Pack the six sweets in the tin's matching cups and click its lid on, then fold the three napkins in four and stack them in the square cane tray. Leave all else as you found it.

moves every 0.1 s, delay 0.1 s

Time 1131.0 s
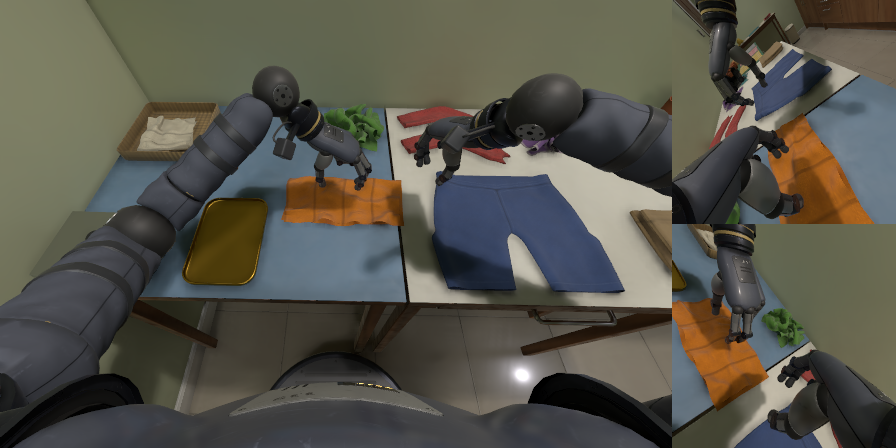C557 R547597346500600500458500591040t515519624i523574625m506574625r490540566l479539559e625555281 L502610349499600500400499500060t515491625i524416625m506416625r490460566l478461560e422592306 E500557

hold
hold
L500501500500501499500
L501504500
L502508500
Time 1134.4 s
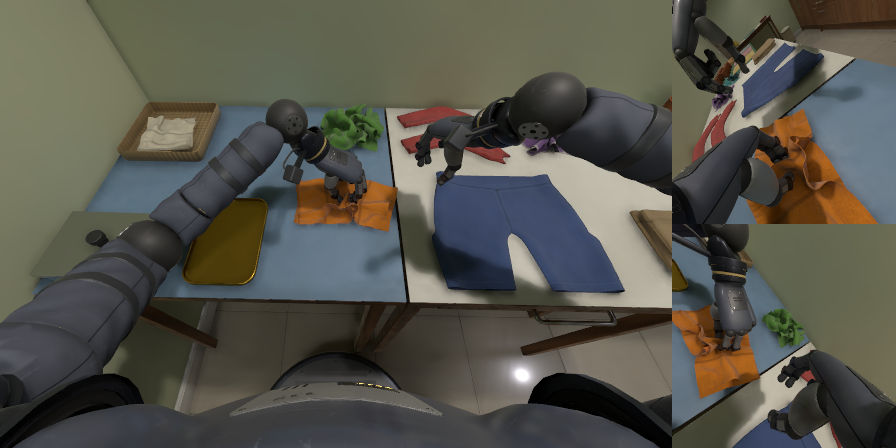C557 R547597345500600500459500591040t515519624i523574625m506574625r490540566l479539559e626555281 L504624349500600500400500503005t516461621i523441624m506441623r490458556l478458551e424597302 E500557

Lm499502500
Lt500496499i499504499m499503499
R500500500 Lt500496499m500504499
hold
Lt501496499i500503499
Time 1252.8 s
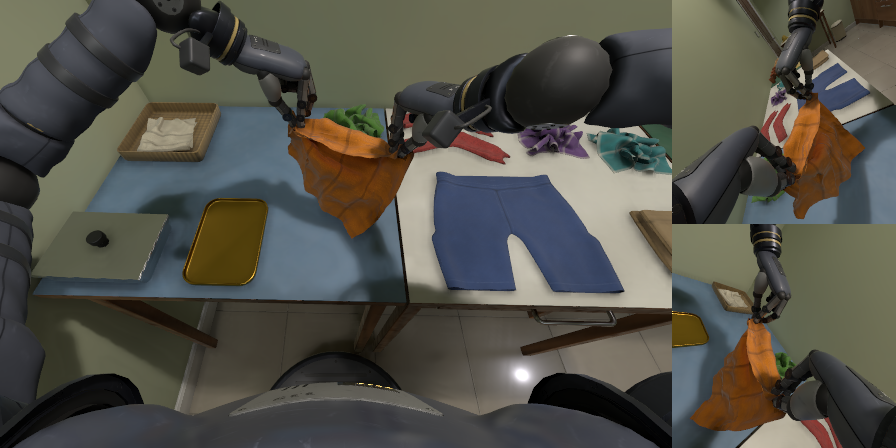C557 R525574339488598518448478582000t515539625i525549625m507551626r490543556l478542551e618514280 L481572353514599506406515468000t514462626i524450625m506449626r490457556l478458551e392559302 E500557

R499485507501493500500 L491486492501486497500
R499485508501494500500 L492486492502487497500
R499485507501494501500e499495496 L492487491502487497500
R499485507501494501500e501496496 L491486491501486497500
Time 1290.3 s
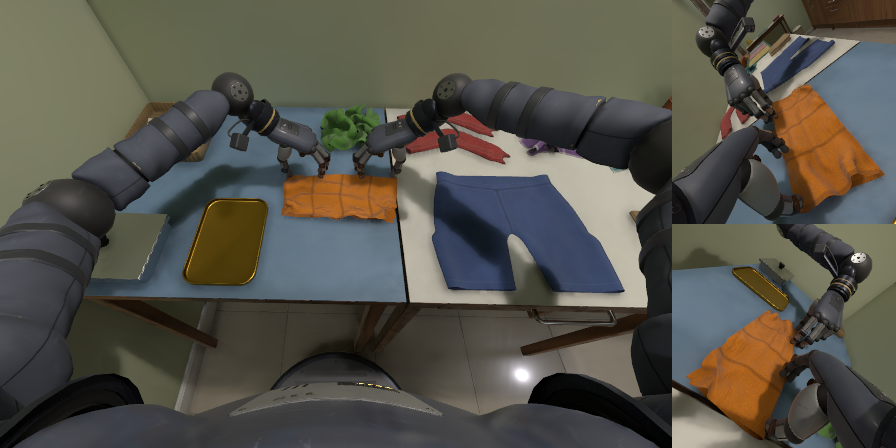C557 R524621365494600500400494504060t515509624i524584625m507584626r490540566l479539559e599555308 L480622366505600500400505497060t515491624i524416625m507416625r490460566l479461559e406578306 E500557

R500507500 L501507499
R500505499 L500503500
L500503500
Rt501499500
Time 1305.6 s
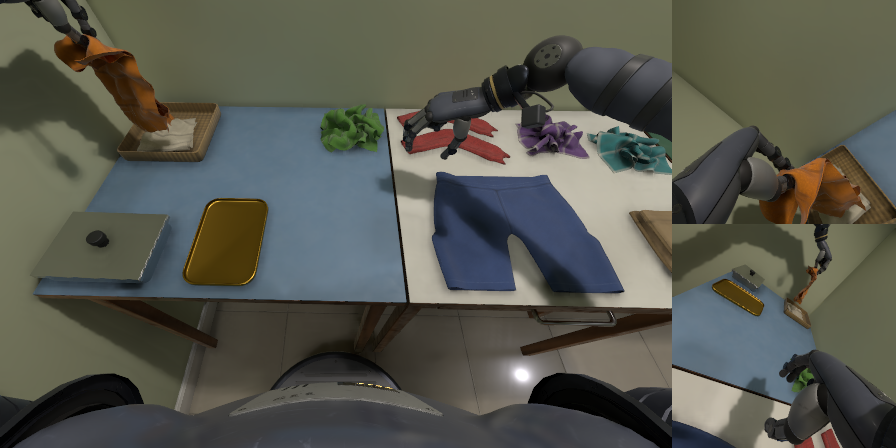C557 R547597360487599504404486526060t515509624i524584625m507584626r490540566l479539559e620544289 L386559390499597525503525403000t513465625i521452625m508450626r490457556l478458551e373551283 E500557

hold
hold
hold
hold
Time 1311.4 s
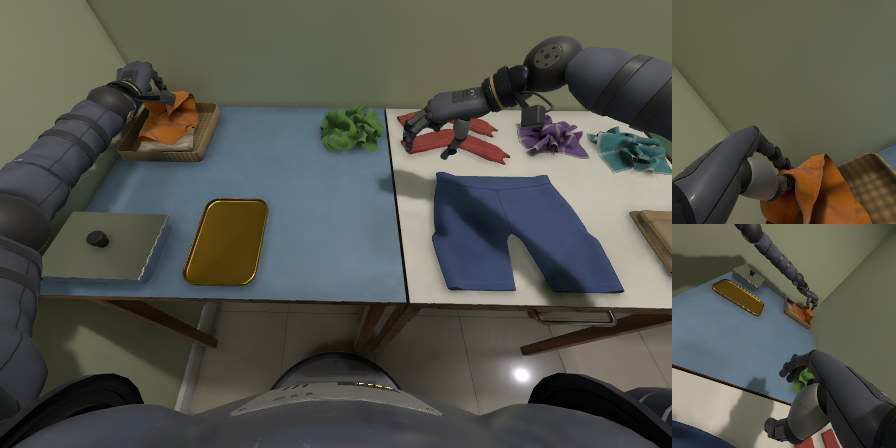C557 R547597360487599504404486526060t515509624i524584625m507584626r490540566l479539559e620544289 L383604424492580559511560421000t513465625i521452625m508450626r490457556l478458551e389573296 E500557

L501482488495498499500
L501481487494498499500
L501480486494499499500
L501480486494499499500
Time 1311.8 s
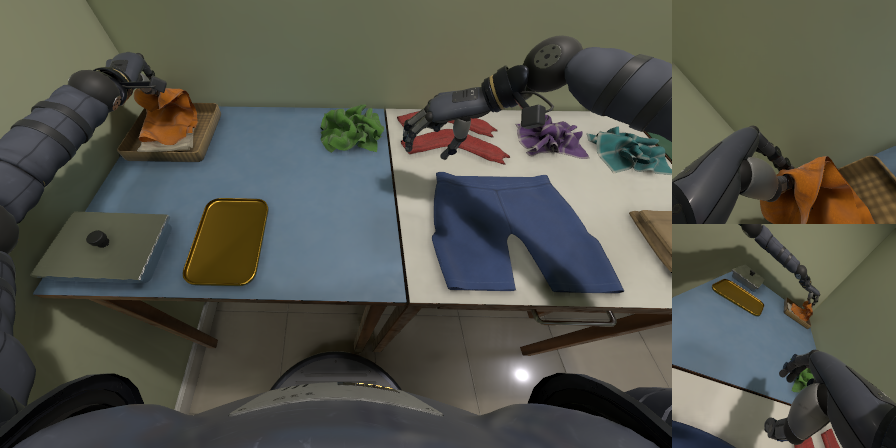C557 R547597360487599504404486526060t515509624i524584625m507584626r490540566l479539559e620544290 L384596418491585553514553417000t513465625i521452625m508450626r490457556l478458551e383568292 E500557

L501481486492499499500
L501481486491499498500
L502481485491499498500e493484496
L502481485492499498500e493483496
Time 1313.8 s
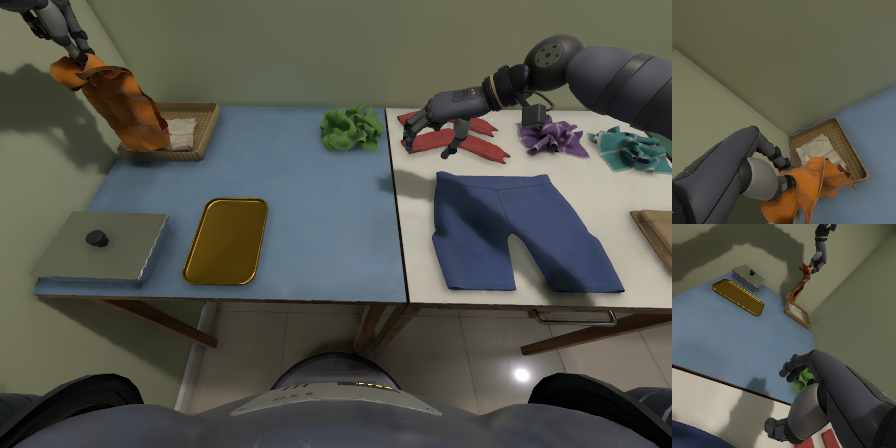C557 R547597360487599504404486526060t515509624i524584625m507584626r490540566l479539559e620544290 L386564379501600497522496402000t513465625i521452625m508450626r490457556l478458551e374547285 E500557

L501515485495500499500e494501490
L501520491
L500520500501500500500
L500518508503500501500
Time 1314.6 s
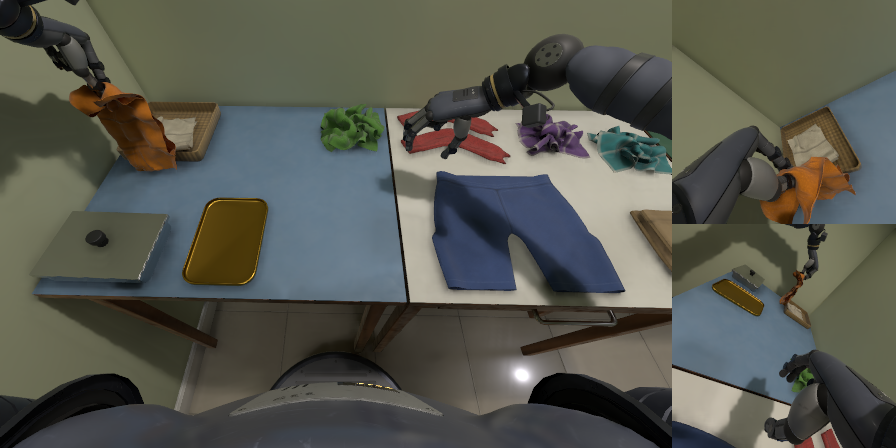C557 R547597360487599504404486526060t515509624i524584625m507584626r490540566l479539559e620544289 L386576381501600499522499402000t513465625i521452625m508450626r490457556l478458551e373551283 E500557

L500503522510500502500
L499503522511500502500
L499504522510500502500
L500505522510500502500
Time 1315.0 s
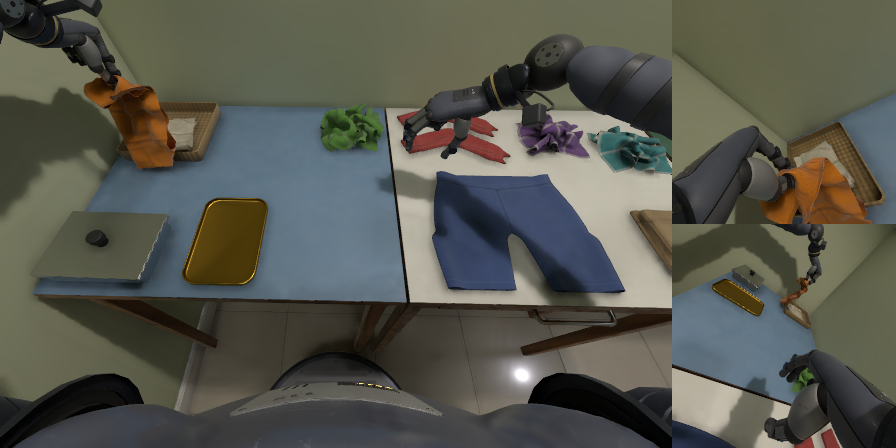C557 R547597360487599504404486526060t515509624i524584625m507584626r490540566l479539559e620544290 L386577392497599514521515403000t513465625i521452625m508450626r490457556l478458551e375553286 E500557

L500507521511501502500
L500508521511501503500
L499509520510501502500
L499510519509501502500e504505504
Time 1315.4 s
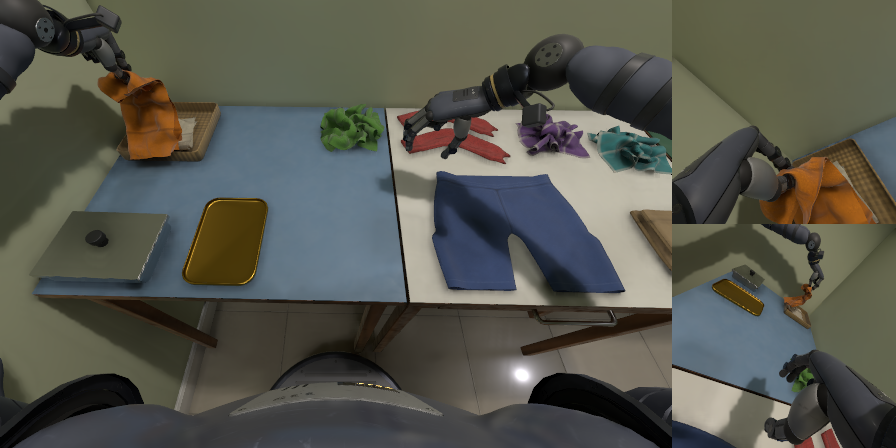C557 R547597360487599504404486526060t515509624i524584625m507584626r490540566l479539559e620544290 L385580402494595530519530407000t513465625i521452625m508450626r490457556l478458551e377557288 E500557

L499510516508501502500
L499507513507501501500
L499505508
L500503504503500500500
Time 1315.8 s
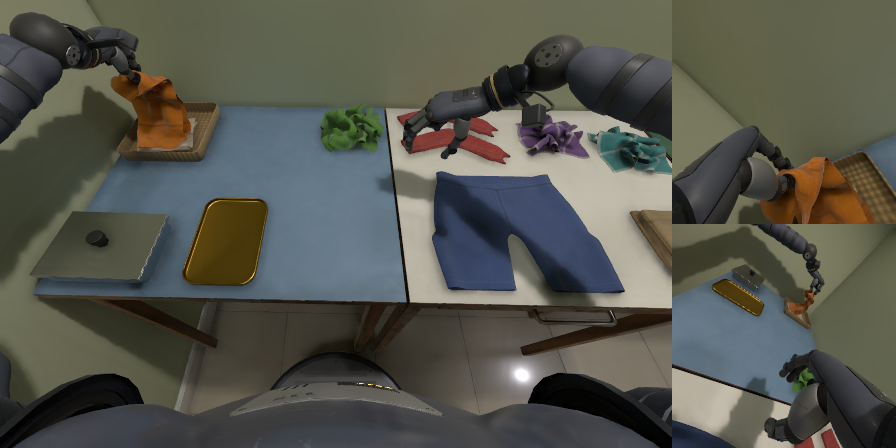C557 R547597360487599504404486526060t515509624i524584625m507584626r490540566l479539559e620544289 L385584409493591540517540410000t513465625i521452625m508450626r490457556l478458551e379559289 E500557

L500501502502500501500
hold
hold
hold
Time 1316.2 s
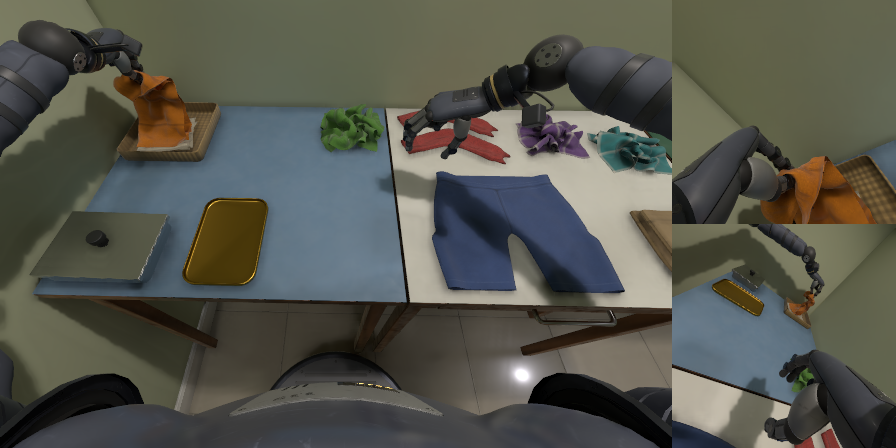C557 R547597360487599504404486526060t515509624i524584625m507584626r490540566l479539559e620544290 L385585410492591541517542411000t513465625i521452625m508450626r490457556l478458551e379560289 E500557

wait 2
L500502501501500500500
L500505503
L499509506503501500500
L499512509504502501500
L499516511505502501500
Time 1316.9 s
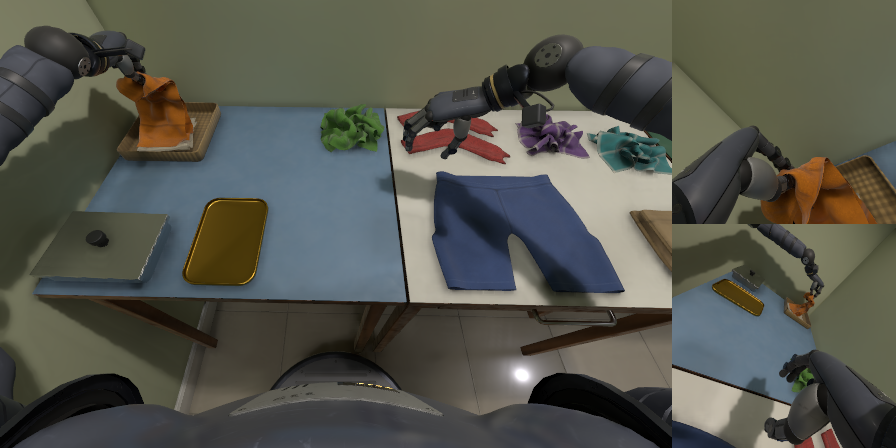C557 R547597360487599504404486526060t515509624i524584625m507584626r490540566l479539559e620544290 L385588412492589544516545412000t513465625i521452625m508450626r490457556l478458551e380562290 E500557

L499518512506502501500
L499519512506502501500
L498519511506501501500
L499519511506501501500
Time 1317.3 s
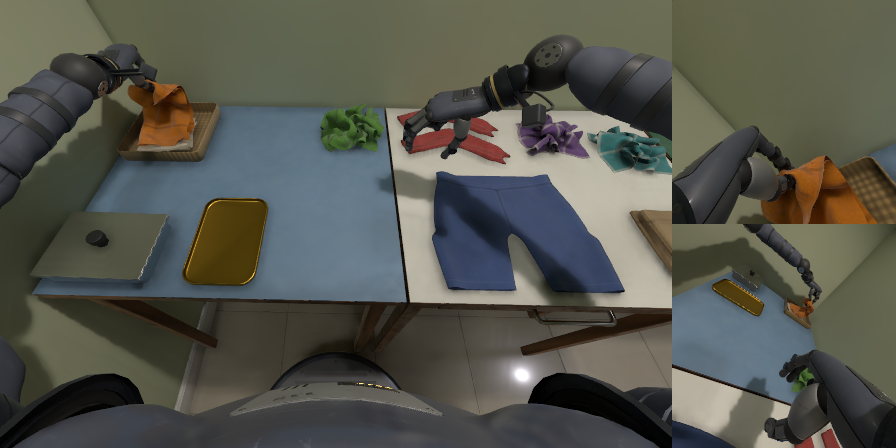C557 R547597360487599504404486526060t515509624i524584625m507584626r490540566l479539559e620544290 L384596418492585552512552416000t513465625i521452625m508450626r490457556l478458551e384567293 E500557

L499519511505502500500
L499516509504502500500
L499513506504501501500
L499509504
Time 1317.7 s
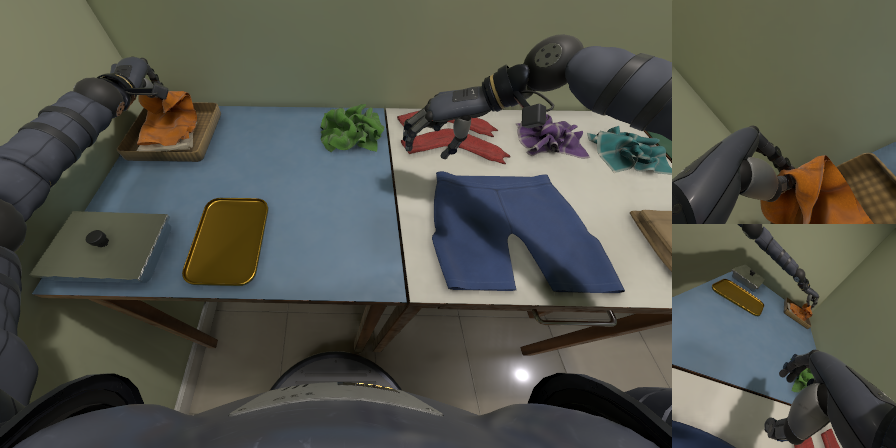C557 R547597360487599504404486526060t515509624i524584625m507584626r490540566l479539559e620544289 L384603422493581558510558419000t513465625i521452625m508450626r490457556l478458551e388572295 E500557

L500505503502500500500
hold
hold
hold
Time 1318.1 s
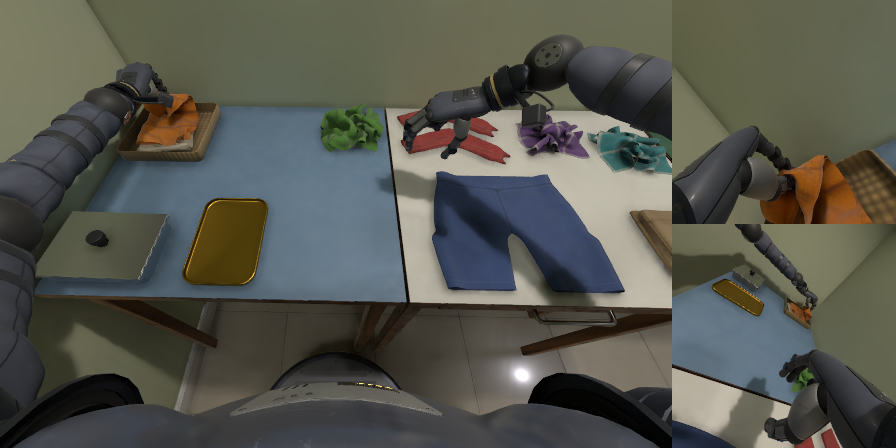C557 R547597360487599504404486526060t515509624i524584625m507584626r490540566l479539559e620544290 L384605423493580560509560421000t513465625i521452625m508450626r490457556l478458551e389573296 E500557

hold
L500499498499500500500
L500499496497501500500
L500498492495501499500
L500498488492501499500
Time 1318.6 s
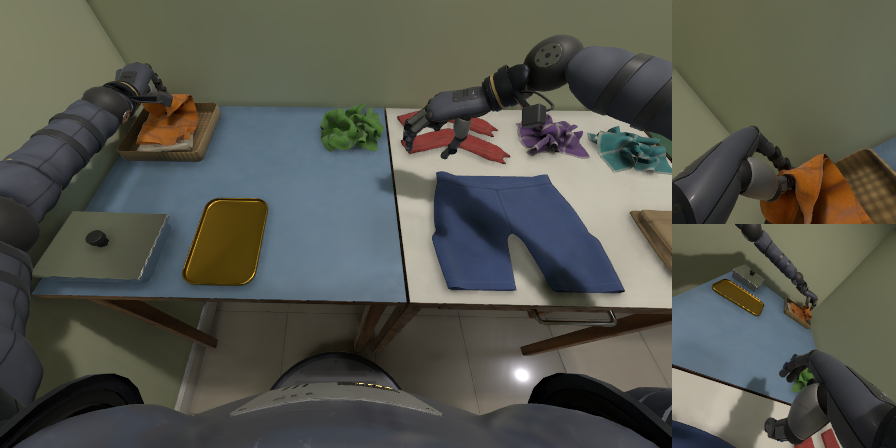C557 R547597360487599504404486526060t515509624i524584625m507584626r490540566l479539559e620544289 L384605422494582558509558419000t513465625i521452625m508450626r490457556l478458551e387570295 E500557

L501500485491501499500
L500502484490501499500
L500504485489501499500
L501505487489501499500e495487498
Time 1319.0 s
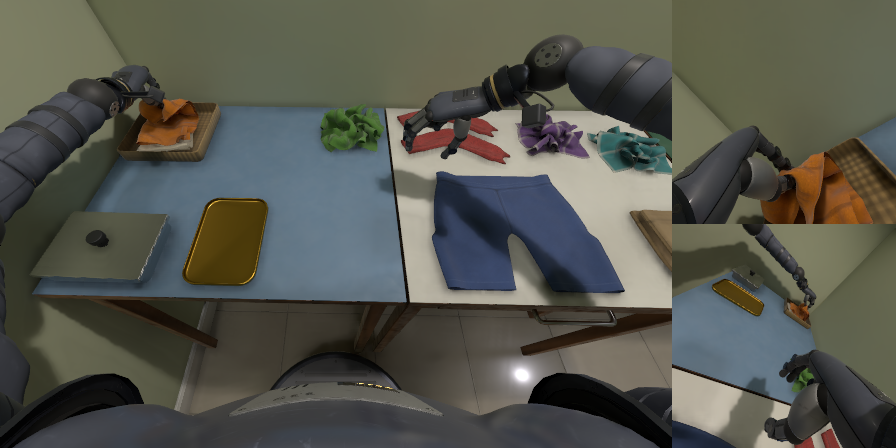C557 R547597360487599504404486526060t515509624i524584625m507584626r490540566l479539559e620544290 L384606415495589546509546412000t513465625i521452625m508450626r490457556l478458551e383565292 E500557

L501507488488501499500
L500507488488501499500
L500509488489502499500
L500511489490502499500
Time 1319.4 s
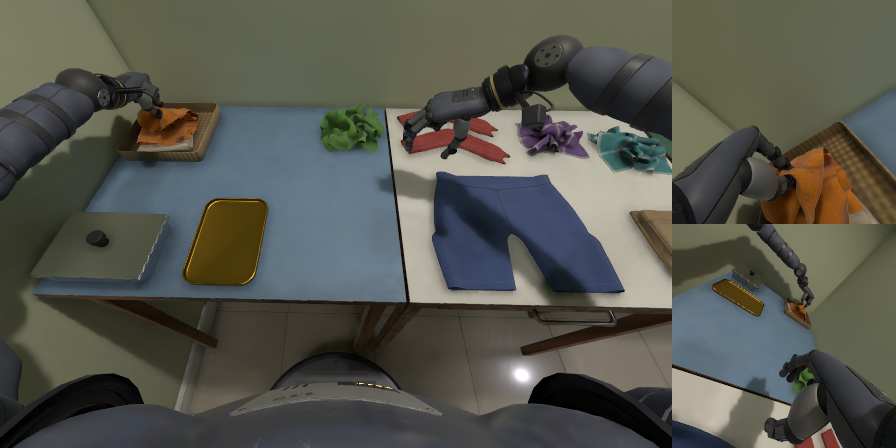C557 R547597360487599504404486526060t515509624i524584625m507584626r490540566l479539559e620544290 L384609409497596529508529405000t513465625i521452625m508450626r490457556l478458551e382562293 E500557

L500510492491501499500
L500508494493500499500
L501505496495500500500
L500503498497501500500
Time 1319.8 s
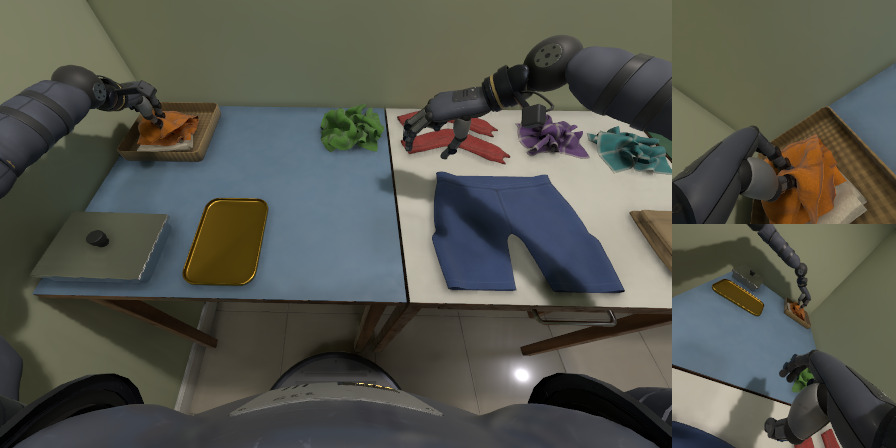C557 R547597360487599504404486526060t515509624i524584625m507584626r490540566l479539559e620544289 L384614405499598517507517402000t513465625i521452625m508450626r490457556l478458551e383562294 E500557

hold
hold
hold
L500501500499500500500
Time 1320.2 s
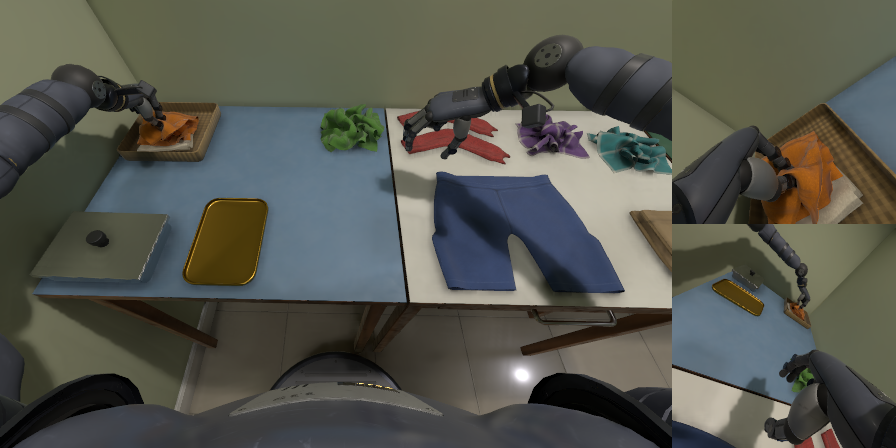C557 R547597360487599504404486526060t515509624i524584625m507584626r490540566l479539559e620544290 L384614405499599516506516401000t513465625i521452625m508450626r490457556l478458551e383562294 E500557

L501503500498500500500
L501505500496500500500
L500506501495500500500
L501504501
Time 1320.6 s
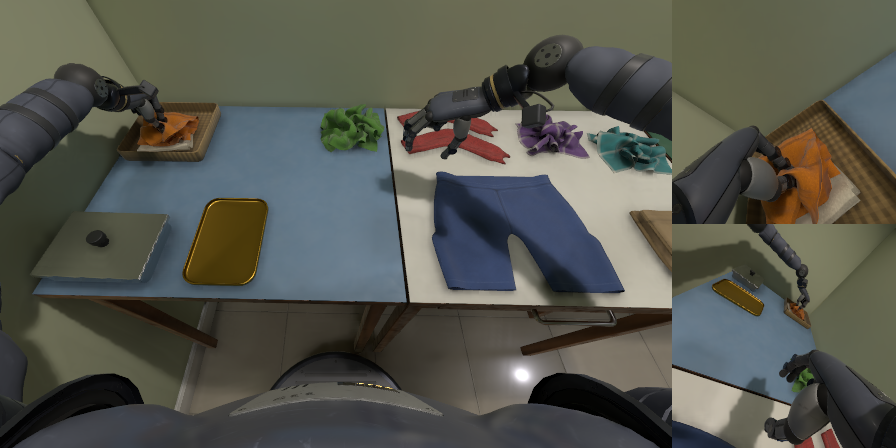C557 R547597360487599504404486526060t515509624i524584625m507584626r490540566l479539559e620544290 L384616405499599510506510401000t513465625i521452625m508450626r490457556l478458551e386562297 E500557

L501503500498499500500
hold
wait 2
Lt504477491i500510496m497508495r500500501l500500501
Lt502496497i503492501m498492499r500500503l500500503
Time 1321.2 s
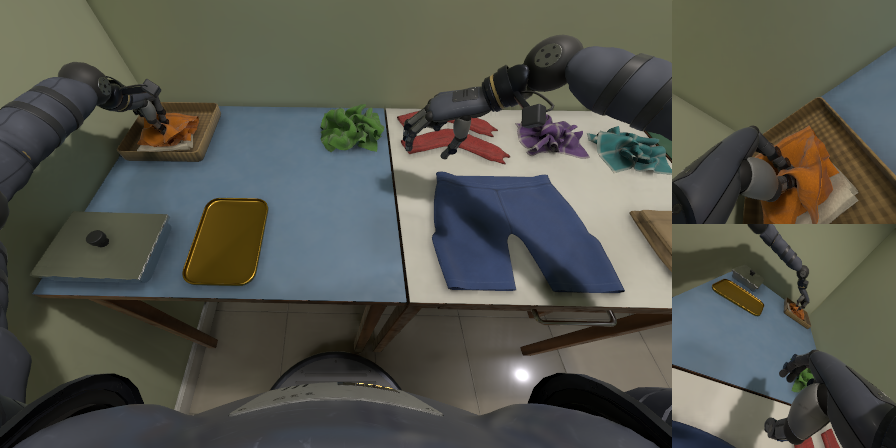C557 R547597360487599504404486526060t515509624i524584625m507584626r490540566l479539559e620544290 L384617405499600508507509401000t513465625i521452625m508450626r490457556l478458551e387562297 E500557

Lt502518500i503475503m500473501r500502507l500501505
Lt501527500i501468501m500472501r500503508l501502504
Lt500528500i500473499m499479500r500502506l500501503
Lt500514499m499487499r500501503
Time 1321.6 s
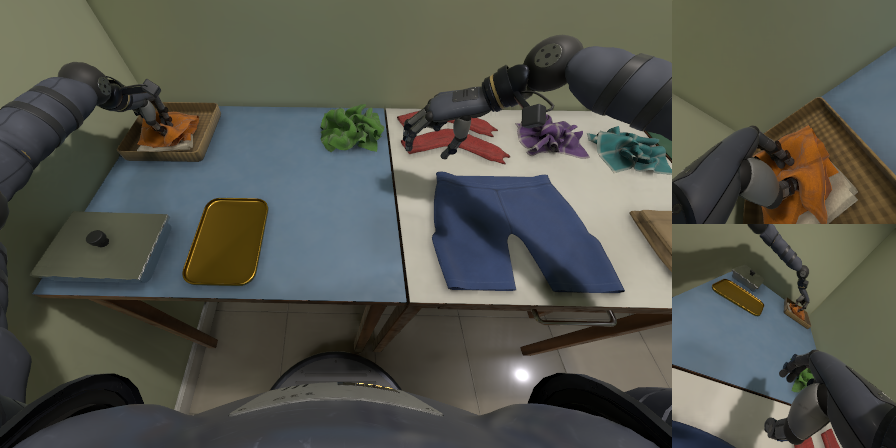C557 R547597360487599504404486526060t515509624i524584625m507584626r490540566l479539559e620544290 L384617405499600509507509401041t515482625i524427628m507425626r490460563l478460555e387562297 E500557

Li500492498r500500502l500500502
Li500496499
hold
Ll500500501
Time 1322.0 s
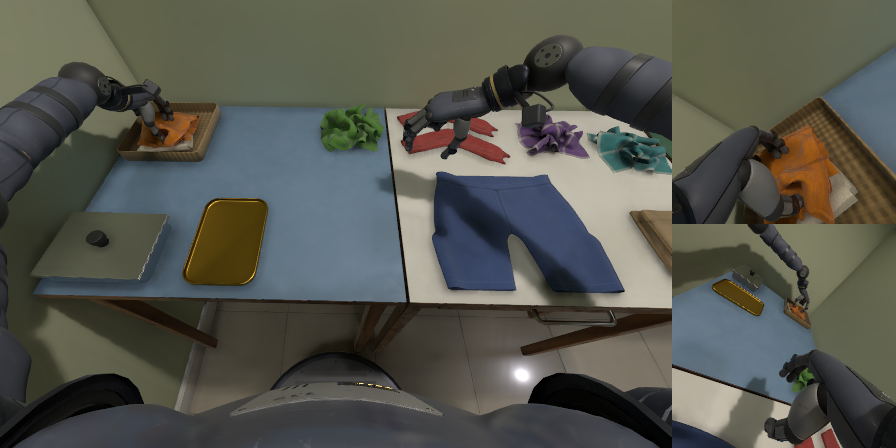C557 R547597360487599504404486526060t515509624i524584625m507584626r490540566l479539559e620544290 L384617405499600509507509401060t515491624i524416625m506416625r490460566l478460558e387562297 E500557

hold
hold
Ll501501502
hold
Ll501501501
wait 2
L500497500500499500500t500491500i500509500m500509500
L500493500500497500500t500487500i500512500m500512500
L500487498500494500500t500488500i500512500m500512500
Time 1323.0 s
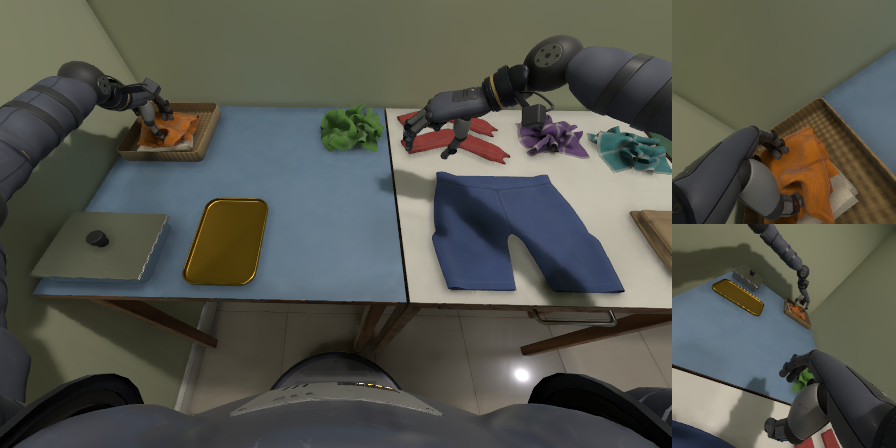C557 R547597360487599504404486526060t515509624i524584625m507584626r490540566l479539559e620544289 L384616405499600508509508401046t515484624i524423625m506423626r490460566l479461560e386562297 E500557

L500483497500491500500t500490500i500512500m500512500
L500485496500487500500t500491500i500512500m500512500
L499491495500484499500t500491500i500508500m500506500
L499495496500483499500t500492500i500506500m500505500
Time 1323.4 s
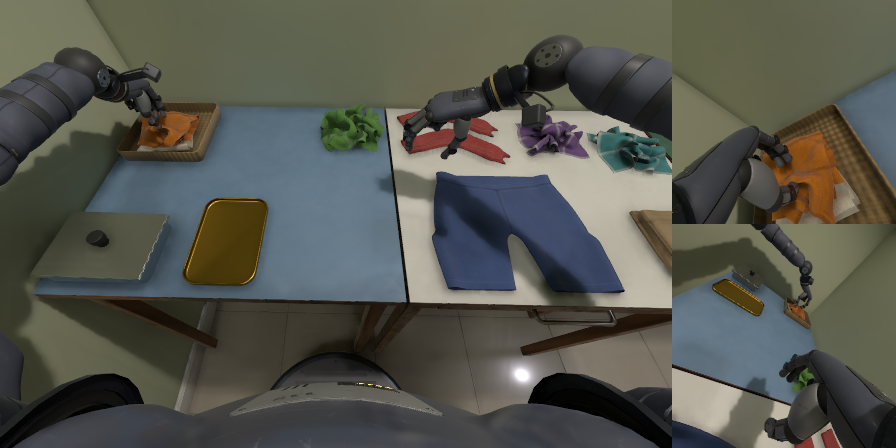C557 R547597360487599504404486526060t515509624i524584625m507584626r490540566l479539559e620544290 L384610403498600508528508404021t515472624i524437625m506437626r490460566l479461560e384559296 E500557

L500497498499483499500t500496499i499503499m500504499
L501499498499483499500t501487495i499509497m499510496r500500497l500500498e505495506
L500500497500483499500t500501500i500501500m500501500r499500500l500499500
L499499497500483498500t500493499i500503500m500503499r500500499l500500499
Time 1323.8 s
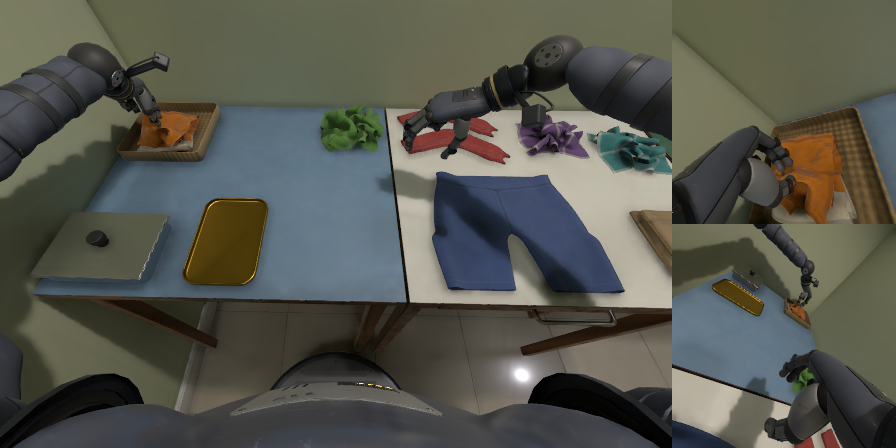C557 R547597360487599504404486526060t515509624i524584625m507584626r490540566l479539559e620544289 L384609402498600507552507415004t516463622i523443624m506443623r490460564l479461558e385557297 E500557

L500499497499483498500t499506503i501496502m501496502r500500502l500500501
L500500497499483499500t500499500i500501500m500501500r500500501
L500501496499483499500t500504501i500497500m500497501
L500500496499482499500i500498500
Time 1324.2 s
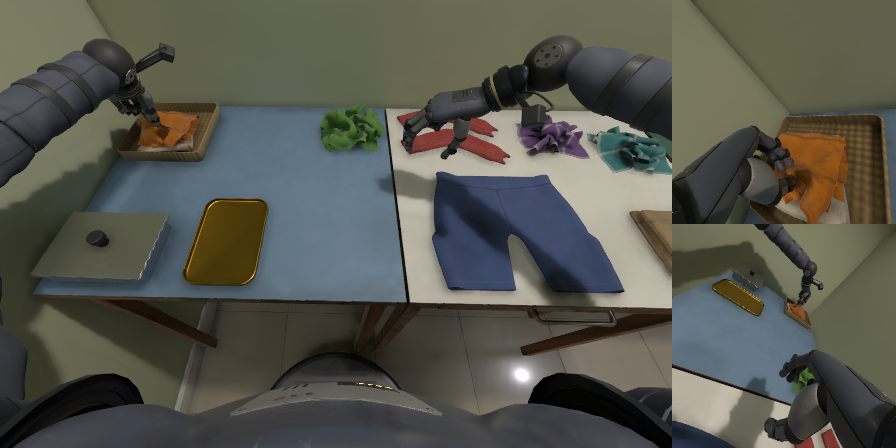C557 R547597360487599504404486526060t515509624i524584625m507584626r490540566l479539559e620544290 L384609400499600506573505431009t515465623i524441625m506441625r490460566l479461559e389557300 E500557

L499500496499482499500t500502501
L500500496499483499500
L500500496500483499500
L500500497500483499500e513497511
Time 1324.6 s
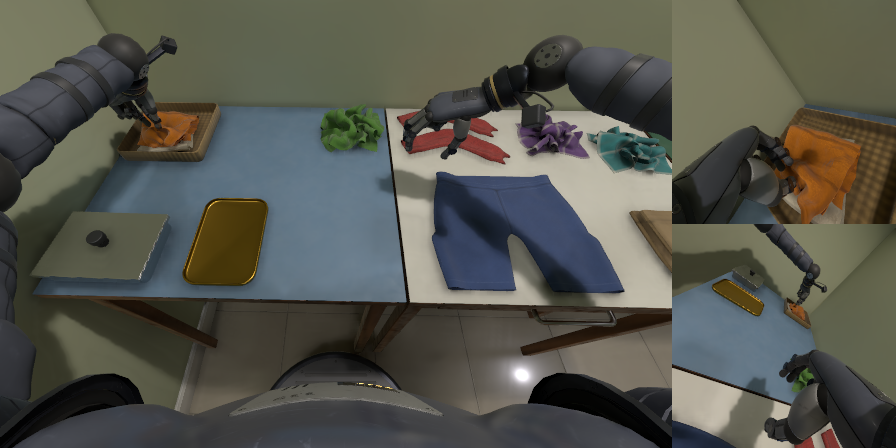C557 R547597360487599504404486526060t515509624i524584625m507584626r490540566l479539559e620544290 L384609399499600505588503453013t515467624i524439625m506439625r490460566l479461559e393557304 E500557

L499501496499483499500
L500500496499483499500
L500500497499484499500
L499500497499486499500
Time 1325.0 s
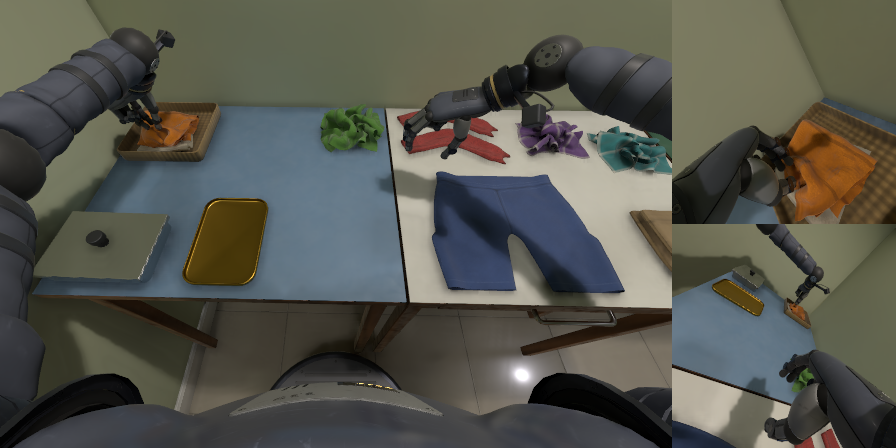C557 R547597360487599504404486526060t515509624i524584625m507584626r490540566l479539559e620544290 L383609397500600504598501481013t515467624i524439625m506439625r490460566l479461559e400556309 E500557

L499500497500489499500
L500500498500493499500
L500500499500496500500
L500500500500498500500
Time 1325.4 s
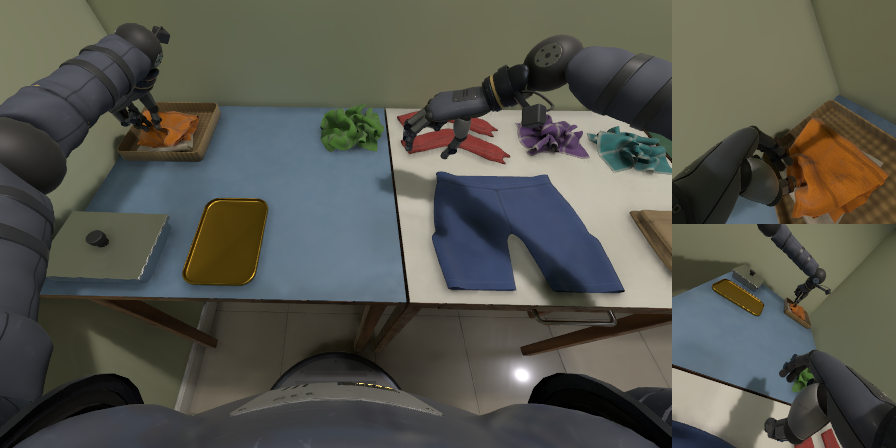C557 R547597360487599504404486526060t515509624i524584625m507584626r490540566l479539559e620544290 L383610396500600504600500490013t515467624i524439625m506439625r490460566l479461559e404556311 E500557

hold
hold
L500501499
L500503499
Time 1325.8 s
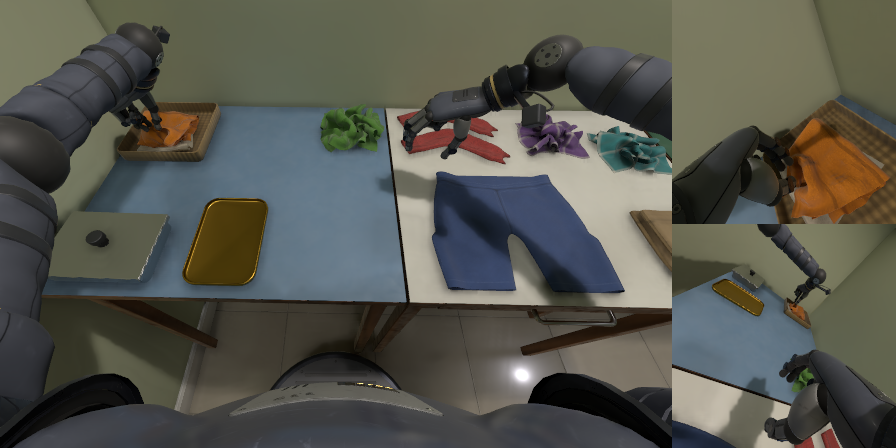C557 R547597360487599504404486526060t515509624i524584625m507584626r490540566l479539559e620544290 L383610396501600504600500491013t515467624i524439625m506439625r490460566l479461559e404557311 E500557

L499506499
L498509499
L498511499
L498512498
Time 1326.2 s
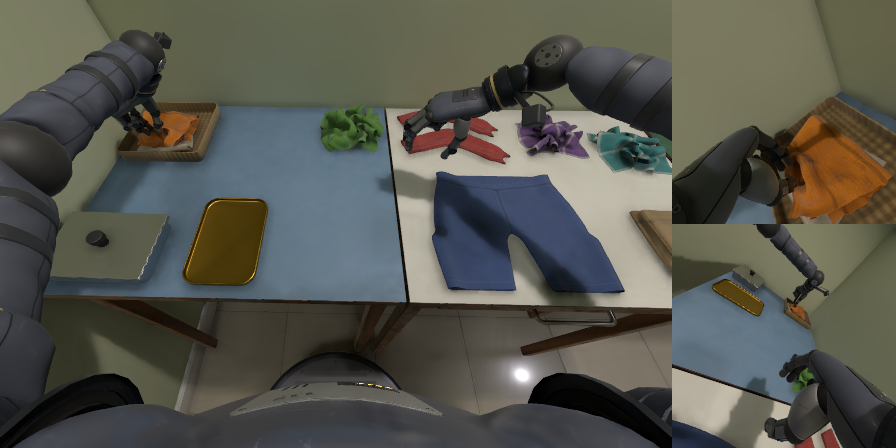C557 R547597360487599504404486526060t515509624i524584625m507584626r490540566l479539559e620544290 L383613396500600504600500491013t515467624i524439625m506439625r490460566l479461559e404558311 E500557

L499513499
L499513500
L500511500
L501509499
